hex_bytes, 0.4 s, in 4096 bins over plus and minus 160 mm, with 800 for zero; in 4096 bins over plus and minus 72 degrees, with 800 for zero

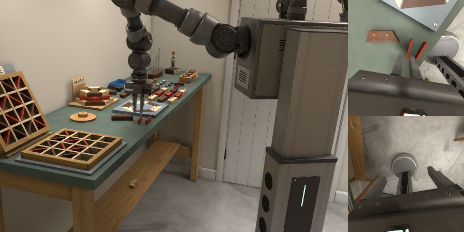R 499 202 1654, 0 100 0, 98 0 18, 110. L -131 443 1457, -1 100 -1, 100 1 -8, 18. Base. Camera 505, 1 30 95, 100 -5 0

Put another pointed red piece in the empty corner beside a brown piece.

8008008008008008000008698268997FB80880FD66800800800
